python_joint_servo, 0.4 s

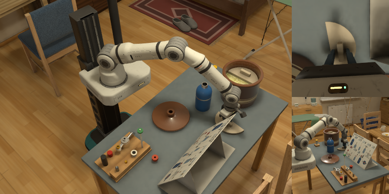R joints -30 64 69 0 47 29, 642 341 36, 0 1 -100, 2 -100 -1, 35. Torso joints 534. Base. Camera 1260 -625 1467, -55 39 -74, 63 77 -6
arm.servo_j([-0.528, 1.122, 1.197, 0.008, 0.819, 0.503])
arm.gripper.move(0.035)
torso.move(0.534)
base.move(0.000, 0.000, 0.000)

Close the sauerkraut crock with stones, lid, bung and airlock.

arm.servo_j([-0.528, 1.120, 1.202, 0.008, 0.817, 0.503])
arm.gripper.move(0.000)
